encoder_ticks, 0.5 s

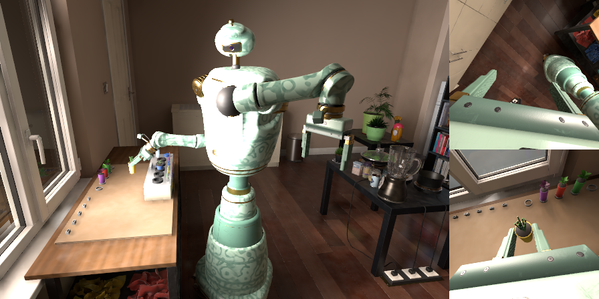R joints -14 4 25 114 17 -58 27, 376 -466 177, 66 -39 -64, -51 -86 1, 34. L joints 98 11 73 110 33 130 10, 212 580 492, 0 0 -100, 0 -100 0, 110. Torso joints 422. Base. Camera 878 970 772, -59 -73 -33, -78 62 1
1884,2089,2333,3346,2237,1391,2360,34,3162,2177,2880,3301,2429,3523,2162,110,422,0,0,2048

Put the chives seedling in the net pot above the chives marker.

1670,1971,2277,3553,2157,1434,2376,31,3162,2177,2880,3301,2428,3523,2162,110,422,0,0,2048
